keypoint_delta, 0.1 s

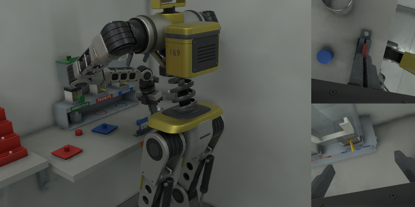R -111 355 1716, -35 87 33, 69 0 73, 110. L -27 545 1450, 18 96 20, 75 0 -66, 3. Base. Camera 610, -1 32 95, 100 4 0

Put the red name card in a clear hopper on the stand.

R500500500 L500500500497500503503500497 B500500500
